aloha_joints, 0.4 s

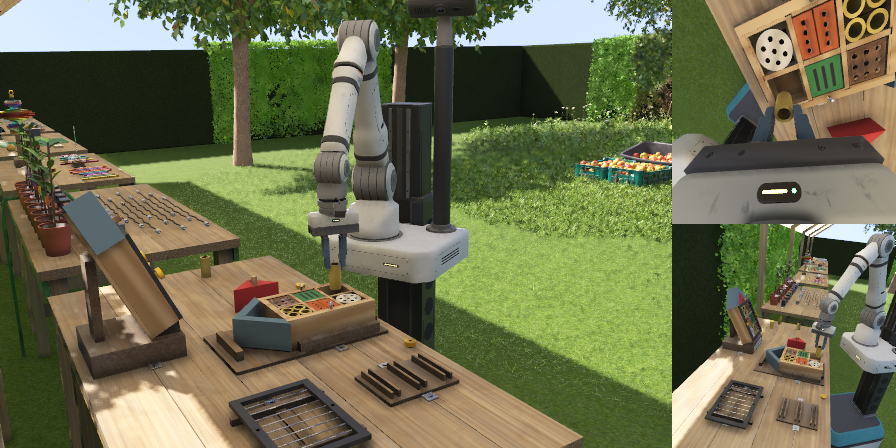R joints -15 14 131 1 35 -34, 424 99 139, 0 1 -100, 75 -66 -1, 26. Torso joints 496. Base. Camera 1599 877 594, -81 -53 -25, -54 84 -2
[-0.261, 0.249, 2.285, 0.014, 0.610, -0.600, 0.24, 0.496, 0.000, 0.000, 0.000]

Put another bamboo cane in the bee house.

[-0.261, 0.261, 2.292, 0.014, 0.590, -0.601, 0.00, 0.496, 0.000, 0.000, -0.001]
